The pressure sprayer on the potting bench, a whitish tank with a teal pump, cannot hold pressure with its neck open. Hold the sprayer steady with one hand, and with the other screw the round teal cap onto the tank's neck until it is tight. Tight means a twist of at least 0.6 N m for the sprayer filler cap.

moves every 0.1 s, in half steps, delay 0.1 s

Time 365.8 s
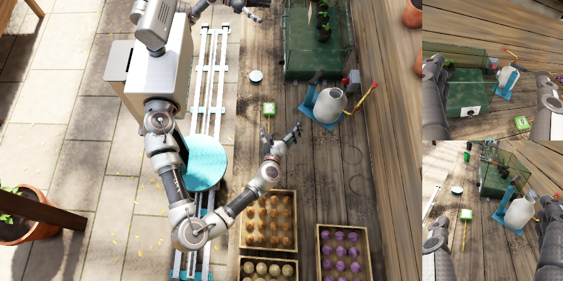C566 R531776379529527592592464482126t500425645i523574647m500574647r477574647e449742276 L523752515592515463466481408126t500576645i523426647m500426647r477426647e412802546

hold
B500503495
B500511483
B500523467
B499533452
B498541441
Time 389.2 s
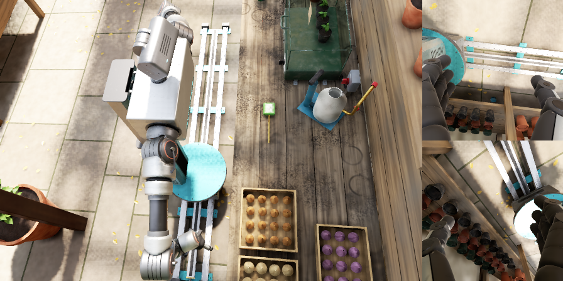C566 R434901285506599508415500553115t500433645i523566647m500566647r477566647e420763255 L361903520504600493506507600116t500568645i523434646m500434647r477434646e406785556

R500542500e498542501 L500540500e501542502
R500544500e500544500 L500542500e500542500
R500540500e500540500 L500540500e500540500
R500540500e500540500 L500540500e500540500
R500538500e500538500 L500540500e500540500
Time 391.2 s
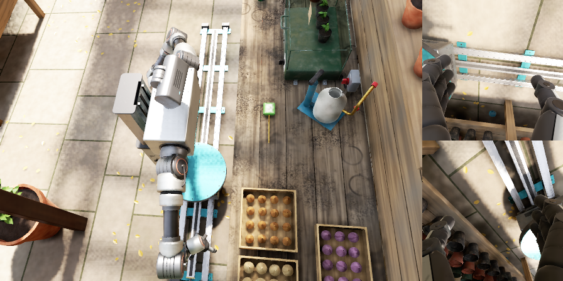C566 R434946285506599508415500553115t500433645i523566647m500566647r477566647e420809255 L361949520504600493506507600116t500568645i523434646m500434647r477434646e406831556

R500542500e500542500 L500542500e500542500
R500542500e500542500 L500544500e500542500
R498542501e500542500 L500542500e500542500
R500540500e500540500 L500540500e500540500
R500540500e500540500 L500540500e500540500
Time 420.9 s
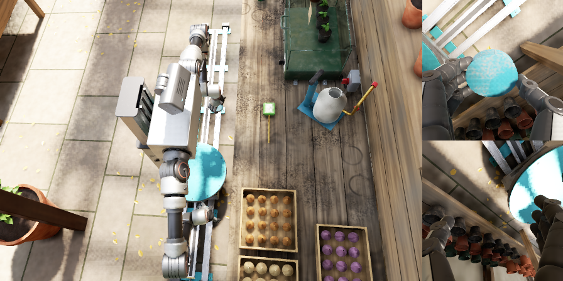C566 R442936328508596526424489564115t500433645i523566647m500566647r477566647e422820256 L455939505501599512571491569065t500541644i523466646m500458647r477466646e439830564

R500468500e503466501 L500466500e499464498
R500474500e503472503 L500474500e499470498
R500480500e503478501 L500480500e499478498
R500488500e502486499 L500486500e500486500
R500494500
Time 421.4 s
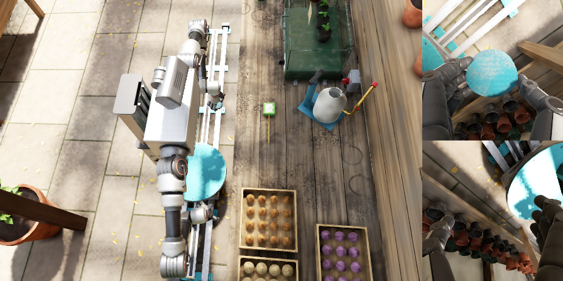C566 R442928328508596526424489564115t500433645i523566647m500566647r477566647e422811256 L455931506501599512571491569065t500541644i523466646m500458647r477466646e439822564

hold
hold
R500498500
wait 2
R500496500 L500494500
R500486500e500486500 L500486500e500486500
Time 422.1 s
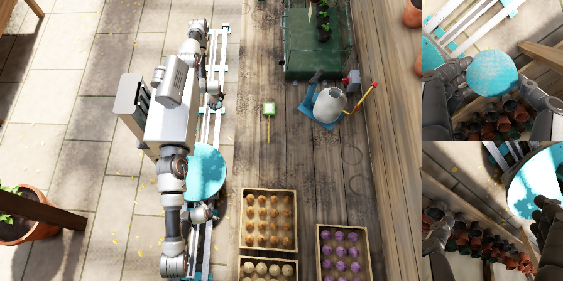C566 R442927328508596526424489564115t500433645i523566647m500566647r477566647e422811256 L455930506501599512571491569065t500541644i523466646m500458647r477466646e439821564

R500474500e500472500 L500474500e500474500
R500462500e500462500 L500462500e500464500
R500454500e496456499 L500454500e501456502
R500452500e496454499 L500452500e501454502
R500454500e497454499 L500454500e501456502
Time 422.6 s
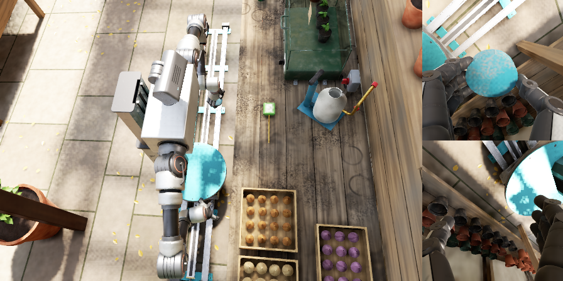C566 R441918328508596526424489564115t500433645i523566647m500566647r477566647e422803256 L455920506501599512571491569065t500541644i523466646m500458647r477466646e439813564

R500460500e500460500 L500460500e500460500
R500462500e500462500 L500462500e500462500
R500464500e500462500 L500464500e500464500
R500462500e500460500 L500462500e500462500
R500460500e500458500 L500458500e500458500
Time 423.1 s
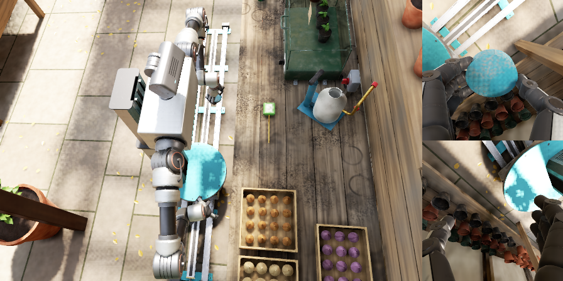C566 R441907328508596526424489564115t500433645i523566647m500566647r477566647e421791256 L455909506501599512571491569065t500541644i523466646m500458647r477466646e439802564

R500456500e500456500 L500456500e500456500
R500456500e500456500 L500458500e500458500
R500458500e500458500 L500458500e500458500
R500458500e500458500 L500458500e500458500
R500458500e500458500 L500458500e500458500
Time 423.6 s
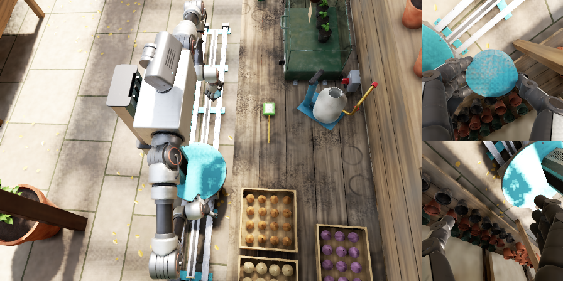C566 R441895328508596526424489564115t500433645i523566647m500566647r477566647e421780256 L455897505501599512571491569065t500541644i523466646m500458647r477466646e439790564

R500460500e500460500 L500460500e500460500
R500464500e502462499 L500462500e500462500
R500470500e504468501 L500470500e499468498
R500482500e505478503 L500482500e499478496
hold
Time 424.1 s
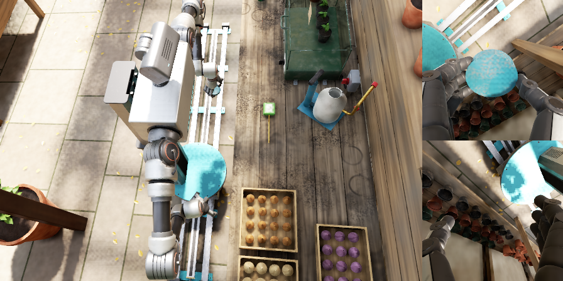C566 R442885328508596526424489564115t500433645i523566647m500566647r477566647e422769256 L455888506501599512571491569065t500541644i523466646m500458647r477466646e439780564

hold
hold
hold
hold
R499490511503500495500t500504500i500497500m500497500r500496500 L494480502497492509500
R498480526506502492500t500509500i500491500m500492500r500491500 L491458503493484523500
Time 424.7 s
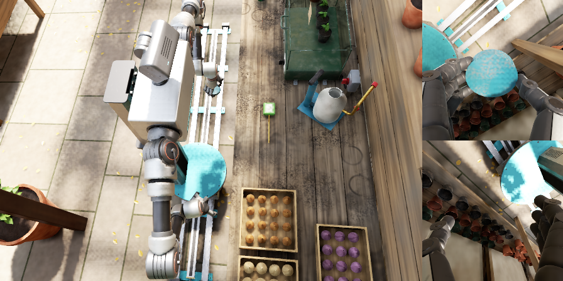C566 R441885328508596526424489564115t500433645i523566647m500566647r477566647e422768256 L455888505501599512571491569065t500541644i523466646m500458647r477466646e439778564

R498470539506504487500t500511500i500489500m500489500r500488500 L494434500487478538500
R499460547509504482500t500509500i500489500m500489500r500488500 L500416494482472548500
R500452555514504478500t500506500i500489500m500489500r500488500 L509406484481470555500
R503444558518504477500t500505500i500489500m500489500r500488500 L518402473479470556500
R505438558520504477500t500506500i500489500m500489500r500488500 L526402464477472552500
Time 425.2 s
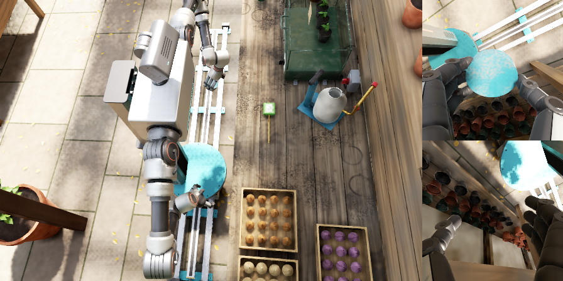C566 R442874340524591534425496566088t500444645i523550647m500550647r477549647e419769256 L454867503460592493548527583065t500541644i523466646m500458647r477466646e445761568

R508438554520502477500t500507500i500489500m500489500r500490500 L533404459480474547500
R513436552523502475500t500509500i500495500m500496500r500495500 L540408455482476540500
R519436549526502476500t500510500i500495500m500495500r500497500 L543412454482478534500
R524436545526500476500t500510500r500498500 L545414453484478529500
R527436544528498478500t500501500m500498500r500498500 L549416452487480525500
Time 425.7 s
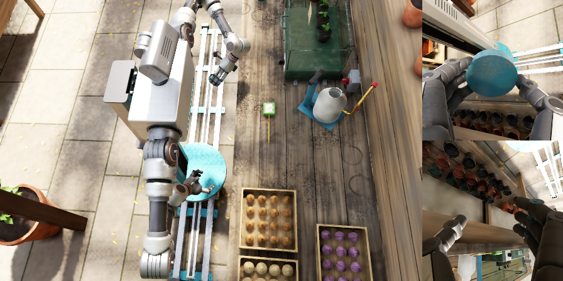C566 R445858354542577548426499567069t500453646i523540647m500540647r477539647e417768256 L462843493436571469517552584065t500541644i523466646m500458647r477466646e450760567

R533436542528496478500t500512499i500491499m500491499r500492499 L550420449491480522500
R539438540528496478500t500503500i500499500m500499500r500499500 L552420449491480518500
R545442540529496480500t500501499 L552422449492482513500
R549444538528494482500t500500499m500503500r500503500 L554424448493482511500
R553446537526492483500r500502500 L556424447495482510500
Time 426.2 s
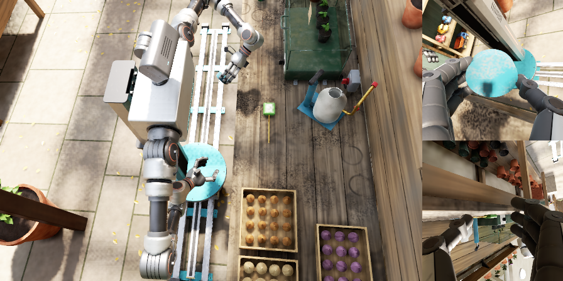C566 R455840366554552566424497565057t500461645i523535647m500535647r477535647e418768256 L476821479433556451492560580065t500541644i523466646m500458647r477466646e457763565

R557450538527492485500t500501500e535516505 L557424445496482508500
R561454538525494485500e544522506 L558426447497482505500e543508483
R564458540521494487500 L560428446499484503500e546506480
R565462541518494490500 L560430446500484500500
R565464541516494490500 L561430448501482497500
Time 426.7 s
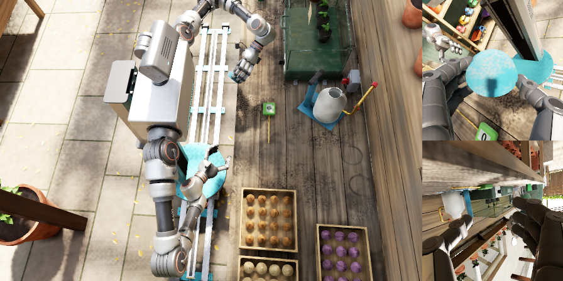C566 R473825378555525580419494558058t500461645i523536647m500537647r477537646e431775258 L493798462439551439476561576065t500541644i523466646m500458647r477466646e471767559

R567466541514494491500 L562432447503482497500
R569470542513496494500 L564432447504482494500
R570474544509498495500 L567434448508482491500
R570478544507498496500 L567434450509480489500
R568478545 L568436452511480488500
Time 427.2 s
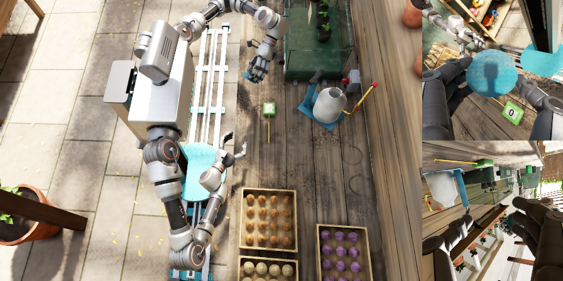C566 R490817389553513584416493554058t500461645i523536647m500537647r477537646e442782263 L509782449451557434467558575065t500541644i523466646m500458647r477466646e484767551

R568480547501502497500 L571438453514480485500e564468453
R568482547e551536540 L575442454519480481500e564458451
R568484547500504500500e561526543 L578444457522478478500
R567486549496506501500e570514544 L581448460527478474500
R567488549494506502500e579500547 L587452464534476470500
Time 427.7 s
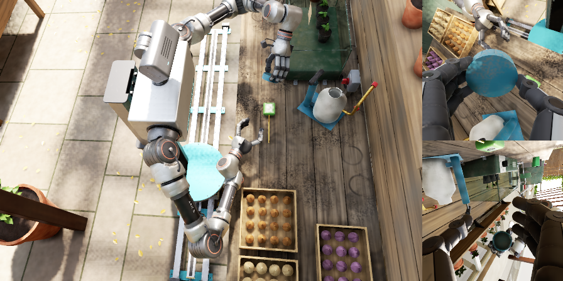C566 R509812402554510584416493554058t500461645i523536647m500537647r477537646e457791274 L530765437473573437462552577065t500541644i523466646m500458647r477466646e501758538

R566490552493508504500 L592458471541474465500
R566490552491510505500 L596468478547474463500
R566490552487510504500 L600482489550476462500
R565490554485512507500 L601494504555476462500e531434422
R562492553485514507500 L597508520554476467500e517432439
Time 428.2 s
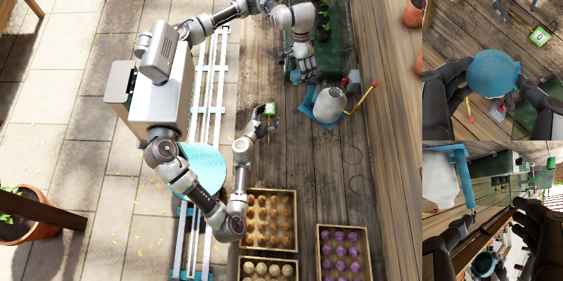C566 R527808416558517579420495560058t500461645i523536647m500537647r477537646e480788289 L556755430510595469457532584065t500541644i523466646m500458647r477466646e516739517

R555492551485514507500 L593522532551480470500e507436453
R550492547485512507500 L582532542543484477500e502452468
R543492540485512507500 L568536547534486482500
R537492534487512506500 L555536543525490487500
R529494530489510506500 L543536538520494491500
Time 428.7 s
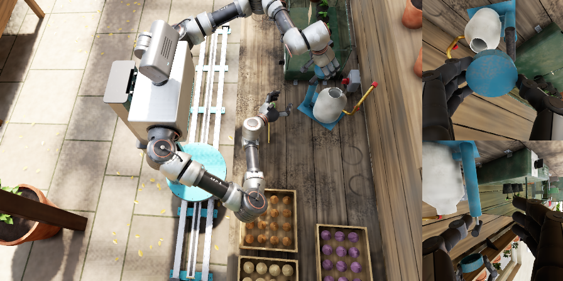C566 R543805430565530570428498569058t500461645i523536647m500537647r477537646e499777306 L580760439534593514446507584065t500541644i523466646m500458647r477466646e519726504

R522496522491508505500 L529528530515496493500
R516496516493506504500e520472527 L520520521509498495500
Re511482515 L510510511506498498500
R501498502
hold
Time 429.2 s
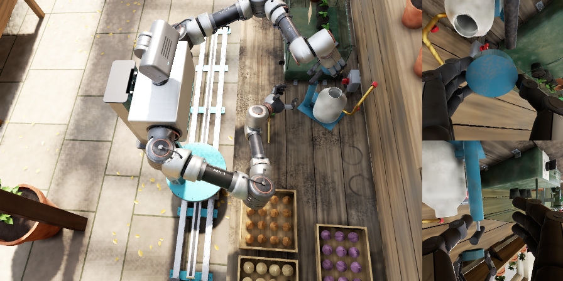C566 R548804435568537563432500573058t500461645i523536647m500537647r477537646e505770315 L588767447538589527443500582065t500541644i523466646m500458647r477466646e520728502

hold
B500501499
B500507493
B500519481
B500533468
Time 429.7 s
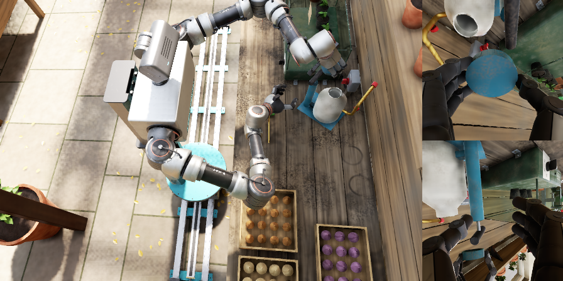C566 R548804435569537562433500574058t500461645i523536647m500537647r477537646e505770316 L588767446538589527443500582065t500541644i523466646m500458647r477466646e521728502

B499544456
B497553448
B494559442
L498500501 B492560440
B490558441
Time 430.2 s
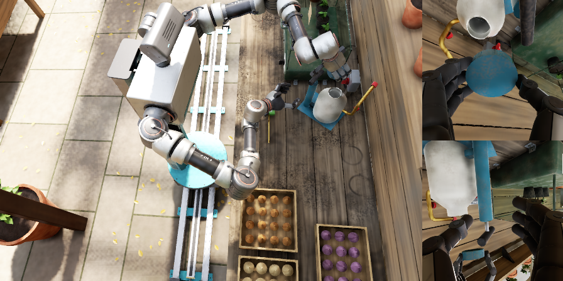C566 R552804436578537550446500584058t500461645i523536647m500537647r477537646e488770325 L593767440542589520458500591065t500541644i523466646m500458647r477466646e536728507

B488552446
B488544454
B489533465
B492521477
B497509490
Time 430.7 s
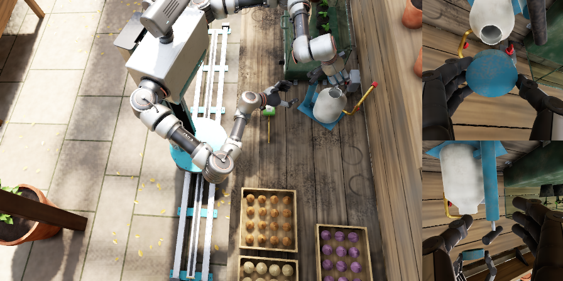C566 R551804437586537534463500593058t500461645i523536647m500537647r477537646e468770340 L592767433545589511476500597065t500541644i523466646m500458647r477466646e549729509

hold
hold
hold
hold
hold
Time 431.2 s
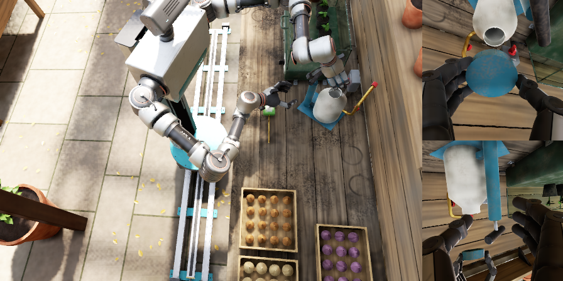C566 R551805436587537533465500594058t500461645i523536647m500537647r477537646e466770341 L592767431545589511478500597065t500541644i523466646m500458647r477466646e550729509

hold
hold
Lt500478497i500511497r500509498
hold
R501500502
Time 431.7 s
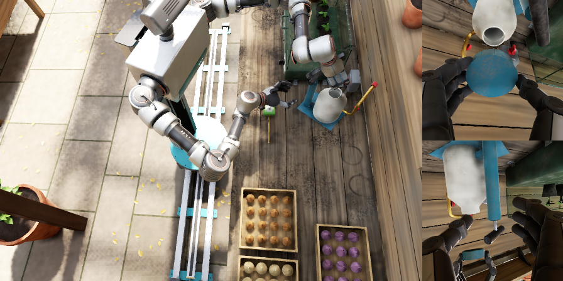C566 R551804436587537533465500594058t500461645i523536647m500537647r477537646e466770342 L592767432545589511478500597065t500541645i523466646m500459647r477466646e550729509

R513504506
R529510511
R551516519
R563518525
R568518528
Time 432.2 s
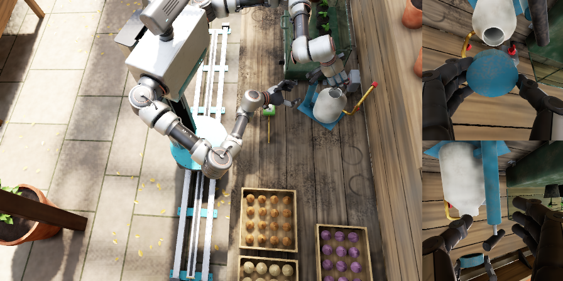C566 R557806439587537533465500594058t500461645i523536647m500537647r477537646e469771346 L592767432545589511478500597065t500542645i523467645m500459647r477466646e550729509

R566514526
R558508523
R548506518e523498537
R536504513e518496528
R526500508
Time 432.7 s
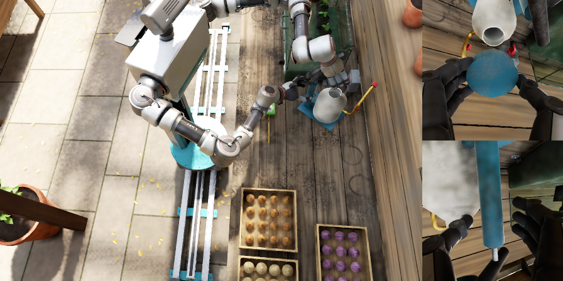C566 R575810446587537533465500594058t500461645i523536647m500537647r477537646e478773359 L592767432545589511478500597065t500542645i523467645m500459647r477466646e550729509

R514498504
R504500501
hold
hold
Rt500502500i500498500m500498500r500498500
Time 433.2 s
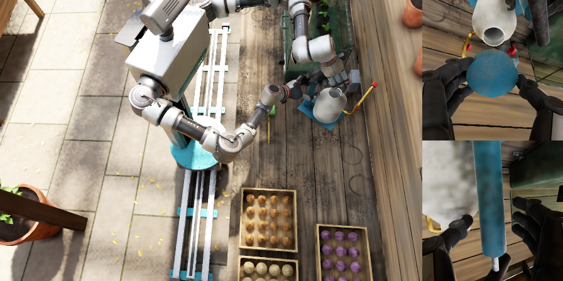C566 R577810447587537533465500594058t500461645i523536647m500537647r477537646e478773361 L592767432545589511478500597065t500542645i523467645m500459647r477466646e550729509

Rt500508500i500492500m500492500r500492500
Rt500512500i500488500m500488500r500488500
Rt500512500i500488500m500488500r500488500
Rt500512500i500489500m500488500r500489500
Rt500507498i500496499m500496499r500497499
Rt500517494i500491497m500491497r500492497
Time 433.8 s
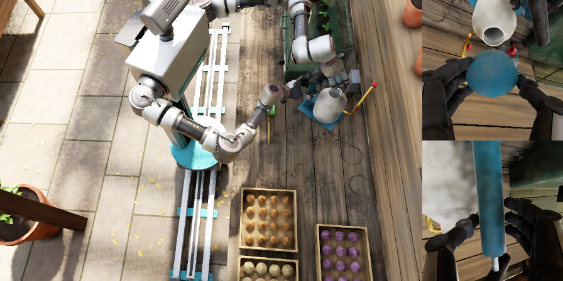C566 R577810447587537533465500594033t500473645i523524647m500524647r477524647e478773361 L592767432545589511478500597065t500542645i523467645m500459647r477466646e550729509

Rt500527488i500484494m500487495r500487495
Rt500530486i500482494m500484495r500486496
Rt500530486i500481493m500483494
Ri500481494m500483495
hold
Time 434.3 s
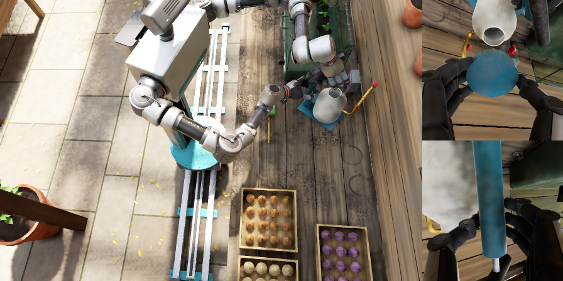C566 R578810447587537533465500594027t500477644i523523646m500522646r477518645e478773361 L592767432545589511478500597065t500542645i523467645m500459647r477466646e550729509

hold
L500504500494490502500
L503510501488480502500
L505514503484470503500
L507518502480460505500
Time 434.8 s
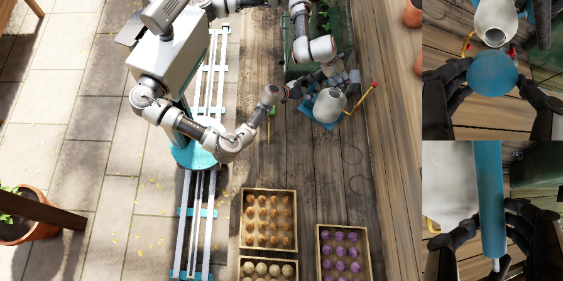C566 R578810447587537533465500594027t500477644i523523646m500521646r477518645e478773361 L592768432543590510470504595065t500542645i523467645m500459647r477466646e550730509

L507520502479456505500
L507520502479456505500
L507518502480454505500
L507518502480454505500e501508497
L506518500480454505500e501510502
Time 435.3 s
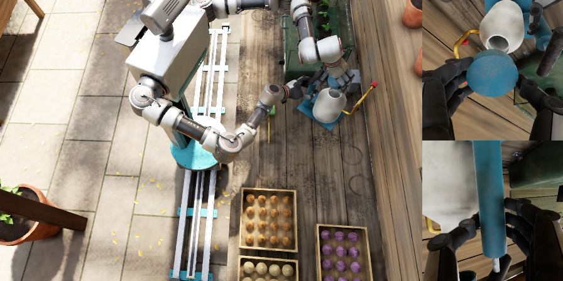C566 R577810447587537533465500594027t500477644i523523646m500521646r477518645e478773360 L594773432535593509434518573065t500542645i523467645m500459647r477466646e551735509

L507516502483454506500
L505518503483454506500
L504518501483454506500
L505516503485454507500
L505516503485454507500
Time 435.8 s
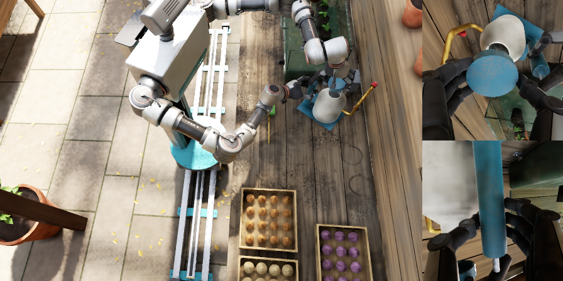C566 R577810447587537533465500594027t500477644i523523646m500522646r477518645e478773360 L595779433526596506407523530065t500542645i523467645m500459647r477466646e551740508

L504516501487452506500
L504516501487452506500
L504516501487452506500t500476496i500509499e502506493
Rt500528487m500483494r500488496 L505516503490452508500e499502498
L504514501490452508500
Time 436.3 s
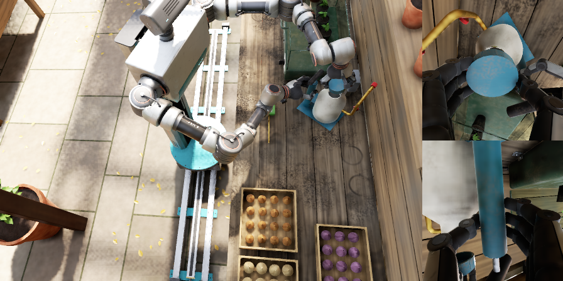C566 R577810447587537533465500594027t500477644i523523646m500522646r477518645e478773361 L597783433518598504402518487065t500542645i523467645m500459647r477466646e551742507

L504514501492452507500
L504512501492452507500
L503514501492452509500
L503514501494452508500
L502514499496452508500
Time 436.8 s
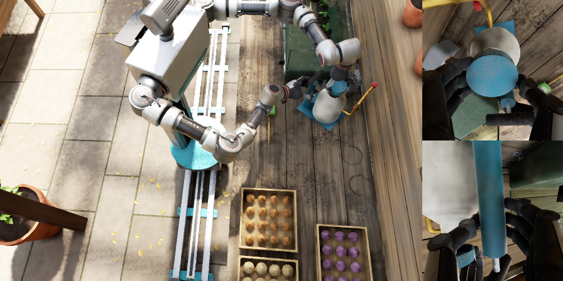C566 R577810447587537533465500594027t500477644i523523646m500522646r477518645e478773361 L598787433508600502418508443065t500542645i523467646m500459647r477466646e551745505

L503514501496450508500
L503512501496450508500
L503512501497452509500
L503512501499454509500e499502490
L502510499499456509500e499496492
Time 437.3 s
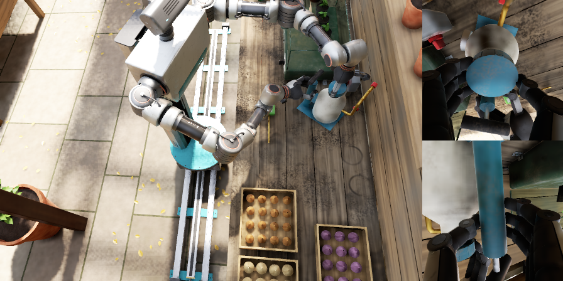C566 R577810447587537533465500594027t500477644i523523646m500522646r477518645e478773361 L598791433499600500453500412065t500542645i523467646m500459647r477466646e551748503

L502508499500462506500
L501512502499474504500
L500518500499486504500
L500522500501494502500
L500522500
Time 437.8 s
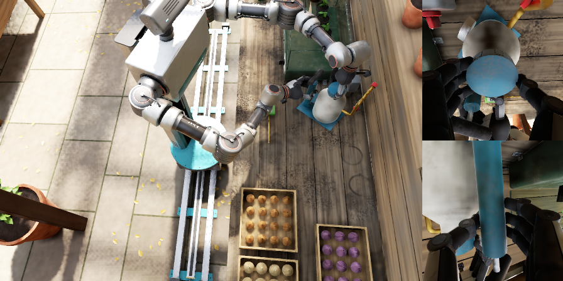C566 R577810447587537533465500594027t500477644i523523646m500522646r477518645e478773361 L598794433493600499481498402065t500542645i523467646m500459647r477466646e550749501

L500520500
L500518500
L500516500
L501514502
L500512500
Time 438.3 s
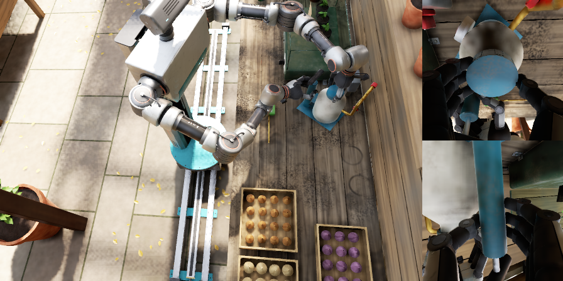C566 R577810447587537533465500594027t500477644i523523646m500522646r477518645e478773361 L598800433493600499482498402065t500542645i523467646m500459647r477466646e550752501

Rr500487495 L500508500
L500504500501498491500
L500504500501498485500
L499504498
hold
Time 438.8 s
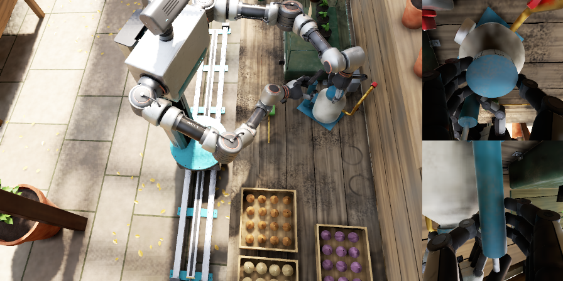C566 R577810447587537533465500594027t500477644i523523646m500521646r477518645e478773361 L598801434499600500482499402065t500541645i523466646m500459647r477466646e550753504

hold
hold
L499504498501526497500t500468492i500516496m500523496r500513497
L500504500501552497500t500466491i500517496m500525496r500514497
R500500500 L501504502502574499500
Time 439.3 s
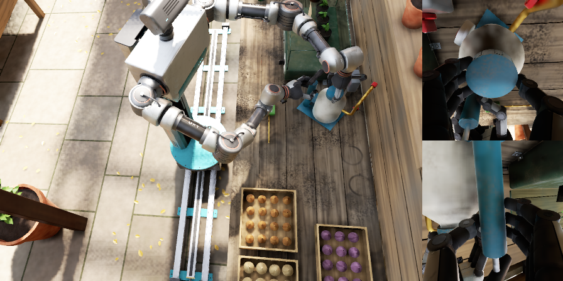C566 R578810447587537533465500594027t500477644i523523646m500521646r477518645e478773361 L598801434500600499475499403064t500541645i523466646m500459647r477466645e551753505

L501504504502592499500r500514498e501492504
R499502498 L501504502502604499500
L503504501499608498500
L503504501499610498500
L503504501499610498500e502490506
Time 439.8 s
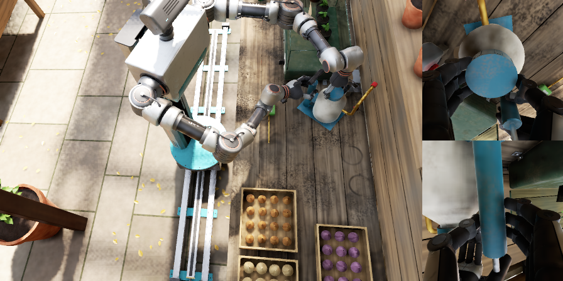C566 R578810447587537533465500594027t500477644i523523646m500522646r477518645e478773361 L598801435499600500411499455064t500540645i523466646m500459647r477466646e551752505

R497504499 L503504501499610498500
L502504499499610498500
L502504499499610498500
R500504500 L502504499499610498500
R500506500 L504504499500608500500e498492501
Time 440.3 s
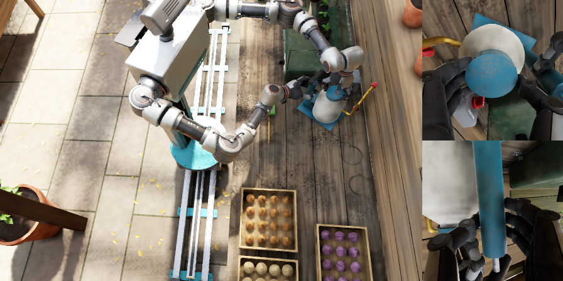C566 R577810447587537533465500594027t500477644i523523646m500521646r477517645e478773361 L599801435500600500422500562063t500540645i523465646m500459647r477466646e551751505

L504504499500608500500
L502504499498610501500
L503504501498610501500
L503504501498610501500
L500504500499610503500e500496500
